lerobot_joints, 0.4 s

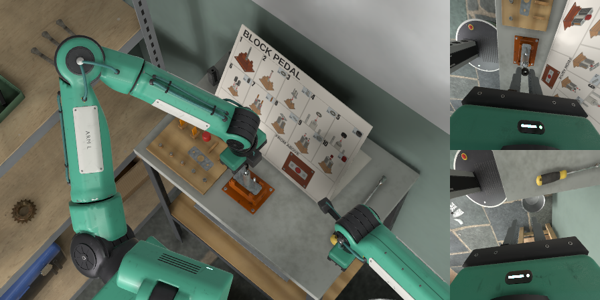R joints 122 41 -110 127 -69 77 -11, 426 -145 203, -1 1 -100, 100 0 -1, 29. L joints -44 142 46 125 114 -63 154, 454 185 177, 0 0 -100, 100 -5 0, 16. Torso joints 605. Base. Camera -24 -319 1857, 26 31 -91, 65 -75 -7
{"right_j1.pos": 121.7, "right_j2.pos": 41.4, "right_j3.pos": -110.0, "right_j4.pos": 127.2, "right_j5.pos": -69.3, "right_j6.pos": 77.5, "right_j7.pos": -10.7, "right_grip.pos": 26, "left_j1.pos": -44.2, "left_j2.pos": 141.9, "left_j3.pos": 46.5, "left_j4.pos": 125.2, "left_j5.pos": 114.4, "left_j6.pos": -62.7, "left_j7.pos": 154.5, "left_grip.pos": 14, "t1.pos": 605.3, "forward.pos": 0.0, "left.pos": 0.0, "turn_left.pos": 0.0}

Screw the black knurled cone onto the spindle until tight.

{"right_j1.pos": 121.7, "right_j2.pos": 41.3, "right_j3.pos": -110.0, "right_j4.pos": 127.2, "right_j5.pos": -69.3, "right_j6.pos": 77.5, "right_j7.pos": -10.7, "right_grip.pos": 26, "left_j1.pos": -44.7, "left_j2.pos": 142.0, "left_j3.pos": 45.9, "left_j4.pos": 125.3, "left_j5.pos": 113.6, "left_j6.pos": -62.0, "left_j7.pos": 154.7, "left_grip.pos": 0, "t1.pos": 605.3, "forward.pos": 0.2, "left.pos": 0.1, "turn_left.pos": 0.0}
